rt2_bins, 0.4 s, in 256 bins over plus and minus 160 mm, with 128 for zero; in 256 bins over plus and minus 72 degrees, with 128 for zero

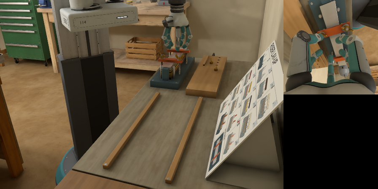R 317 333 129, 0 -1 -100, -90 44 0, 60, tips 0 -45 146, 32 -10 146, 20 27 146, -20 28 146, -32 -10 146. Camera 1382 -328 491, -82 37 -44, 43 90 -5

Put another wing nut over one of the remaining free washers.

0 157 181 123 129 128 49 171 128 134 128 129 128 129 128 128 129 128 128 129 128 128 129
